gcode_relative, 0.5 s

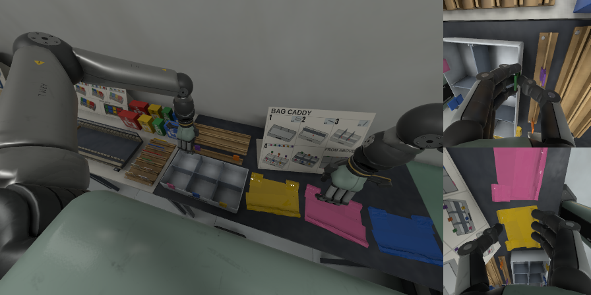R 400 -264 932, 0 0 -100, -100 0 0, 50, tips 0 -35 145, 23 33 146, 0 33 146, -23 33 146. L 464 286 843, -18 0 -98, 98 -7 -18, 0, tips 0 8 144, 23 -2 145, 0 -9 147, -23 -4 145. Base. Head 17 54. Camera 124 21 1423, 55 17 -82, 29 -96 0

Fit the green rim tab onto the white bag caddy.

T1 G91 G1 X0.0 Y0.0 Z0.0 A0.0 B0.0 C0.0 S49.8
T2 G91 G1 X-0.2 Y-0.5 Z-1.0
T2 M100 (thumb) 0.0 1.4 1.4
T2 M100 (middle) 0.0 -2.4 1.1
